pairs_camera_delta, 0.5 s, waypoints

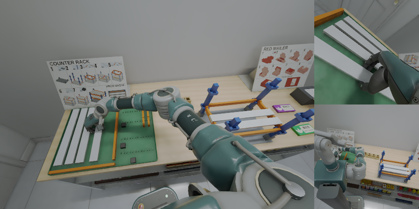R -348 149 721, 0 62 78, -99 11 -8, 36, tips 15 19 125, 24 70 126, 6 70 126, -10 40 66, -21 39 59. Base. Head -19 52. Camera 1535, 0 -62 -79

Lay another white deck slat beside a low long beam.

position x=+0 y=-3 z=-3 grip=-17 thumb thumb_x=+1 thumb_y=+17 thumb_z=-3 index index_x=-1 index_y=-9 index_z=-2 middle middle_x=+0 middle_y=-8 middle_z=-2 ring ring_x=+0 ring_y=+0 ring_z=-5 little little_x=+1 little_y=+0 little_z=-4 | base forward=+0 left=+0 turn_left=+0.0
